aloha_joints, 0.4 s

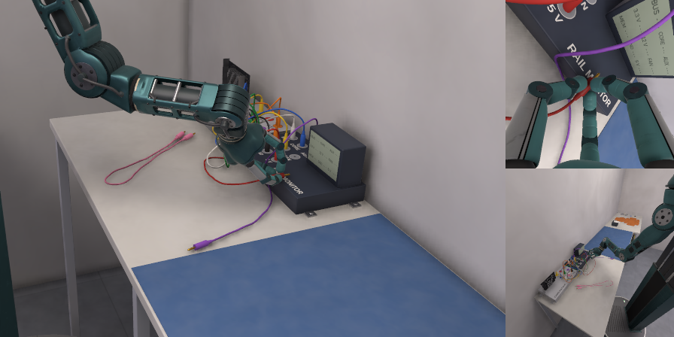R joints 65 18 72 40 -96 9, 406 -369 60, 65 -30 -69, -5 -93 36, 8, tips 0 -13 152, 9 5 150, -13 7 152. Torso joints 779. Base. Camera -589 -1072 677, 71 54 -45, 63 -77 6
[1.130, 0.320, 1.261, 0.697, -1.682, 0.150, 0.06, 0.000, -0.013, 0.152, 0.009, 0.005, 0.150, -0.013, 0.007, 0.152, 0.779, 0.000, 0.000, 0.000]

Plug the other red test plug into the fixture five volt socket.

[1.149, 0.305, 1.221, 0.726, -1.628, 0.066, 0.05, 0.000, -0.013, 0.152, 0.009, 0.005, 0.151, -0.013, 0.007, 0.152, 0.779, 0.000, 0.000, 0.000]
